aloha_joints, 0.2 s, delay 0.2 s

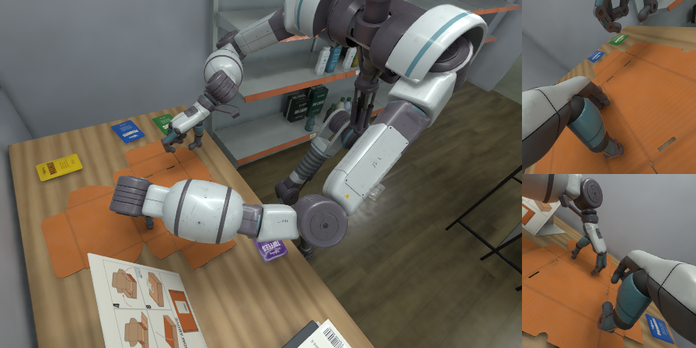R joints 38 53 -44 133 8 -71 58, 580 -178 897, 25 2 -97, 97 8 25, 29, tips 24 24 133, 25 92 135, 8 54 93. L joints 68 14 -51 69 75 -74 -60, 750 -64 802, 1 0 -100, 8 100 0, 90, tips 21 -2 154, 29 -113 155, 5 -113 154. Torso joints 502. Base. Camera 804 499 1562, -46 -51 -73, -83 54 14
[1.191, 0.252, -0.898, 1.199, 1.308, -1.291, -1.040, 0.76, 0.021, -0.002, 0.154, 0.029, -0.113, 0.155, 0.005, -0.113, 0.154, 0.667, 0.923, -0.760, 2.330, 0.147, -1.238, 1.021, 0.25, 0.024, 0.024, 0.133, 0.025, 0.092, 0.135, 0.008, 0.054, 0.093, 0.502, 0.000, 0.000, 0.000]

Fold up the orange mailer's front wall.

[1.195, 0.247, -0.910, 1.185, 1.297, -1.297, -1.041, 0.76, 0.021, -0.003, 0.154, 0.030, -0.113, 0.155, 0.006, -0.113, 0.154, 0.481, 0.926, -0.788, 2.281, -0.138, -1.068, 1.141, 0.25, 0.024, 0.024, 0.133, 0.025, 0.092, 0.135, 0.008, 0.054, 0.093, 0.501, 0.000, 0.000, 0.000]
